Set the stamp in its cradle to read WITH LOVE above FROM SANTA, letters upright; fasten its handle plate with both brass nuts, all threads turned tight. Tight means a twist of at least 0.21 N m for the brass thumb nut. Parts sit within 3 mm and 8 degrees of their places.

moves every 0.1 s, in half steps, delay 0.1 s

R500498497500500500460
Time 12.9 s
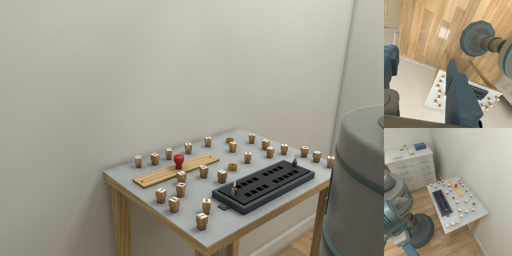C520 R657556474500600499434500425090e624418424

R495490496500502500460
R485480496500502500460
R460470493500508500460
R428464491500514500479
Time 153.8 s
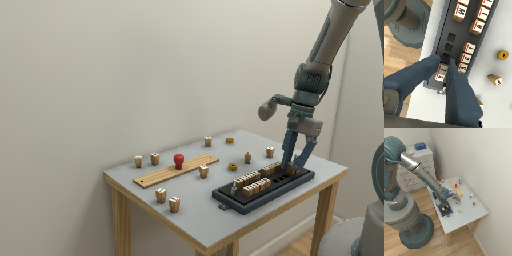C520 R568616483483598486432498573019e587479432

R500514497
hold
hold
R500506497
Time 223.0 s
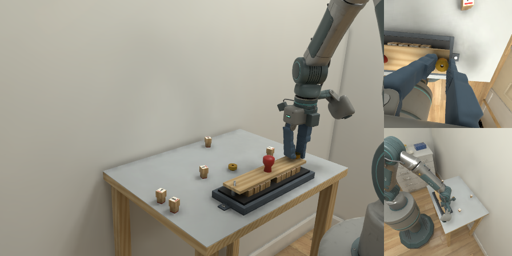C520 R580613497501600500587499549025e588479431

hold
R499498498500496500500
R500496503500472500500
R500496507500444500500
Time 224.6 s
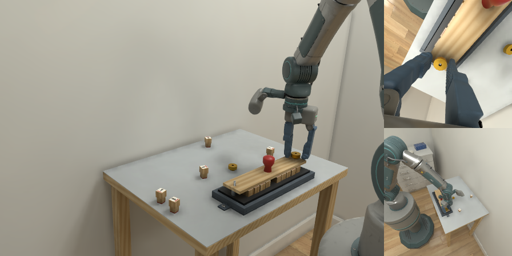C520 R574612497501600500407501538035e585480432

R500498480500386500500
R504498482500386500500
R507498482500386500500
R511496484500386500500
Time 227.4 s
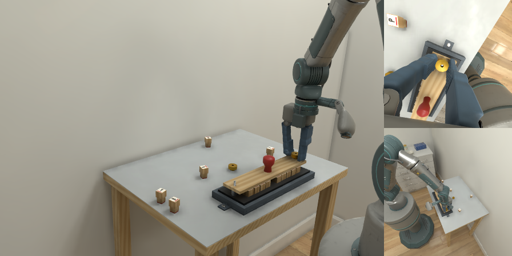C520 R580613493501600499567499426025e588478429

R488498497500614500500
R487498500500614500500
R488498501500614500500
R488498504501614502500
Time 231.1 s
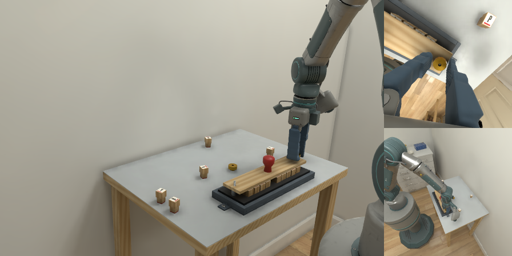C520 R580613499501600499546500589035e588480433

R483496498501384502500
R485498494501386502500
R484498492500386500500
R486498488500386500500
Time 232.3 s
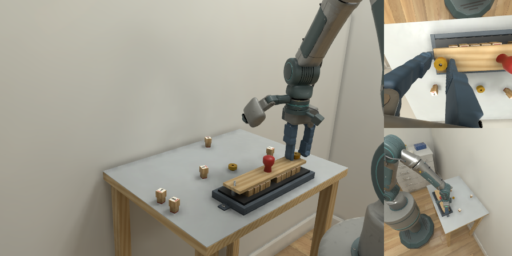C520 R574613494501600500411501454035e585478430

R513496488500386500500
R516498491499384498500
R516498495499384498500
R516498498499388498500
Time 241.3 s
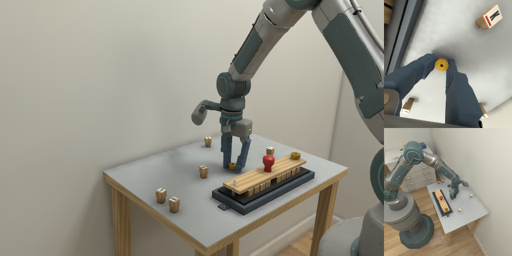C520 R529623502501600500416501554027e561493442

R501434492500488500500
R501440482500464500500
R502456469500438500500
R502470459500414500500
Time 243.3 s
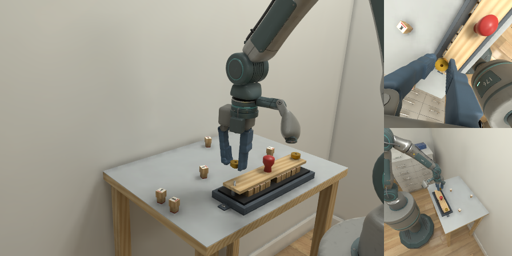C520 R532605459501600500590500456027e572471408

R503500458499408498500
R503500463500424500500
R503502470500440500500
R503502480500460500500
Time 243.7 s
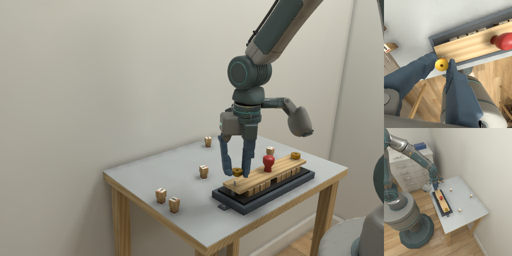C520 R532605451501600500598499517027e573470404

R502502489500476500500
R501502494498488501500
hold
R502498499500500500500
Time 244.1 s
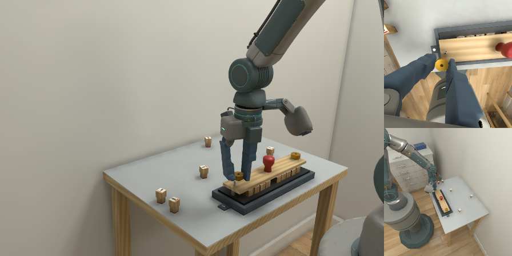C520 R532606449501600500594500534027e573469403

R502498499
hold
hold
hold
R497500510
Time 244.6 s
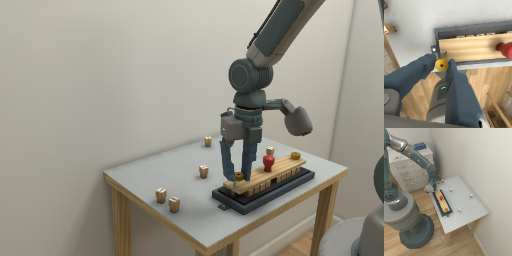C520 R533606449501600500594499533027e573469403

R494502519
R494506522
R496506515
R498504507
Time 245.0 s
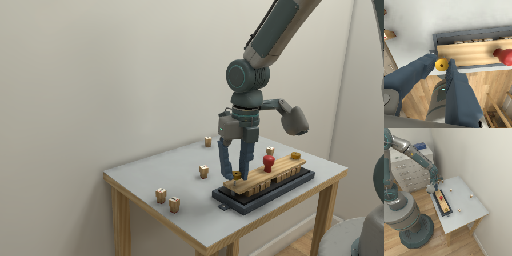C520 R531608452501600500594499533027e571471405

R500504503
R500504500
R500504500
R500504497
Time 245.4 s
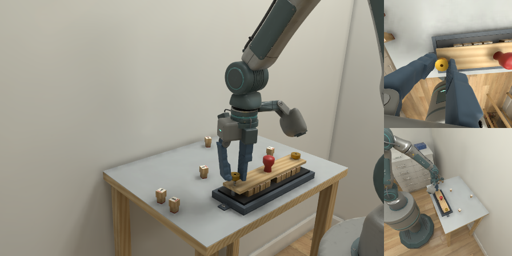C520 R531609453501600500594499533027e570471407

R500506497
R502508499
R502514499
R502516499
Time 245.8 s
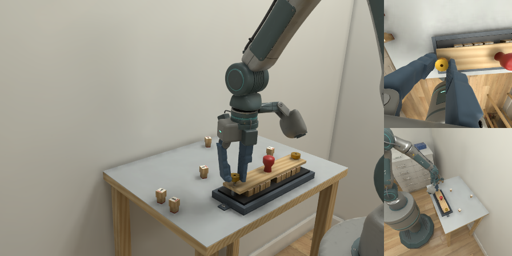C520 R531610453500600500594500533027e570472408

R502518496
hold
hold
R499498496500528500500
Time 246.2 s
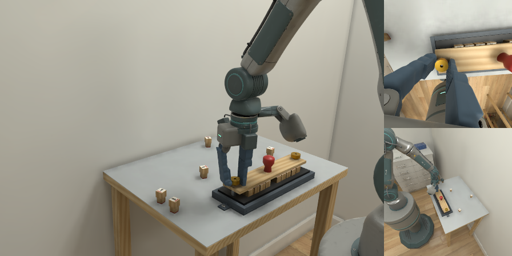C520 R531612453501600500594499533027e568472409

R500498493500558500500
R499498488501586502500
R498498487500604500500
R495498486500614500500
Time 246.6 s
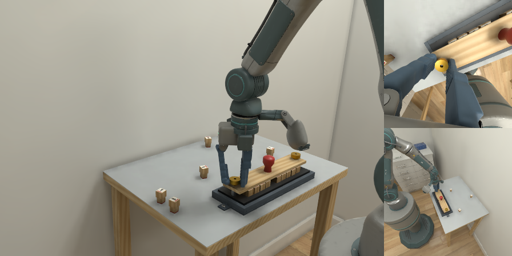C520 R531612452501600500599499488027e569472408

R492498489498616501500
R490498490498616501500
R487498492500616500500
R486498495501616502500
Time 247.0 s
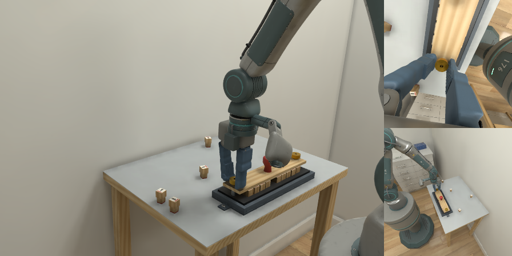C520 R530612449501600500557499418026e568472407

R486498498500616503500
R486498501500614503500
R485498504501614502500
R486498505501616502500
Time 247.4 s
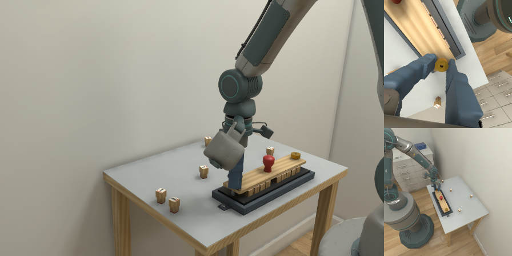C520 R527612449502600500478500402026e567472407

R489498508501616502500
R490498510501616502500
R494498512503616500500
R495498514503616500500
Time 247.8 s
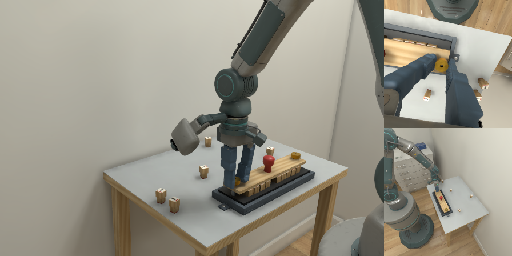C520 R525612450501600499413500451027e566473409

R498498514503614500500
R502498513503614500500
R504498512503614500500
R508498511502614499500
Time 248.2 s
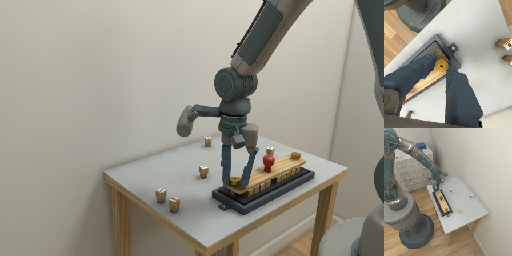C520 R525612453500600499405500532026e565474410

R509498508502614499500
R510498507502614499500
R512498503500614497500
R514498502500614497500
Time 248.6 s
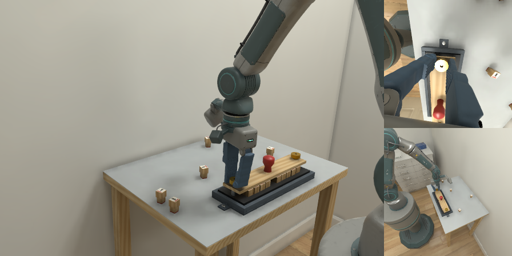C520 R527612455500600500460500592026e566474411

R514498499499612498500
R510498497500596500500
R508498497499574498500
R505498496499542498500
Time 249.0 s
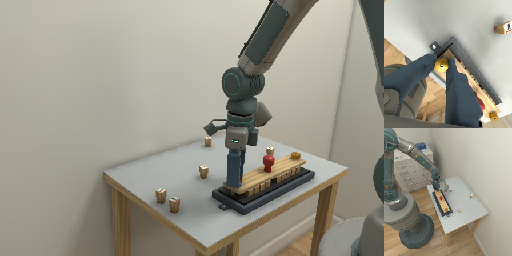C520 R529612455500600500533500594026e567473410

R500498497500516500500
hold
R499498498500500500500
hold
R499498498500500500510
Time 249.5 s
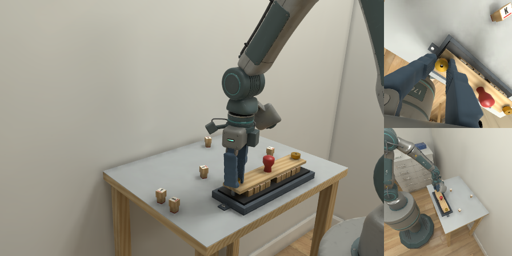C520 R529612455501600500545500590026e567473410

R499498498500500500509
hold
R500498497
R500498497500494500500
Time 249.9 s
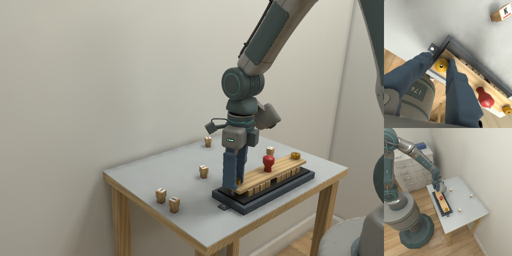C520 R529612455501600500545500589036e567473410

R498498501500472500500
R496496505500444500500
R492496506500414500500
R487498502500396500500
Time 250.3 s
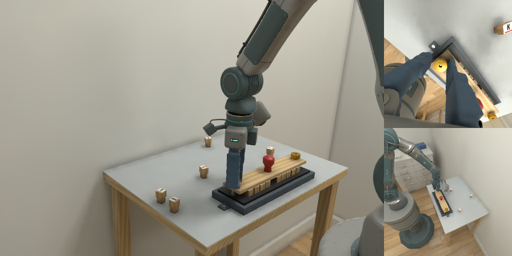C520 R529612456501600500518500598036e567473411

R485498496500388500500
R484498492501384502500
R487498490500384503500
R490498487498386501500
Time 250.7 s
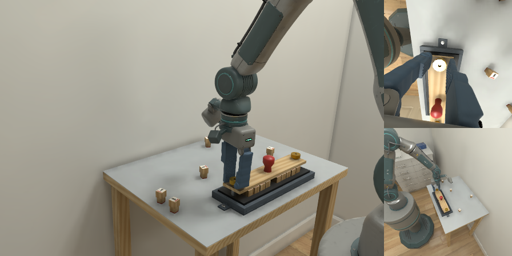C520 R525612455501600500440500580036e565474411

R492498486500386500500
R494496485501386502500
R497496482498386501500
R501498482498386501500
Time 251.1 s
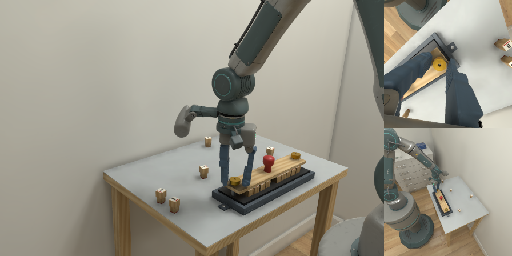C520 R524612453501600501400501510036e565474410

R507500482498386501500
R510498483500386500500
R512498486500384500500
R513498488500384500500
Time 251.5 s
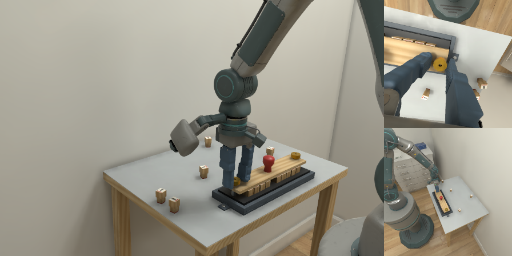C520 R525612449501600500426501433036e565473408

R516498491498386501500
R516496495500386500500
R517498500500386500500
R517498500499386498500
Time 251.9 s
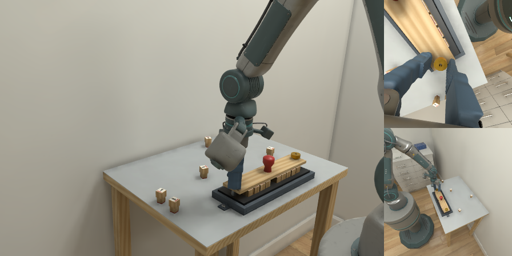C520 R528612448500600500501500400036e567472407

R517498502499386498500
R516498508500384500500
R513498510500384500500
R510498513502388499500
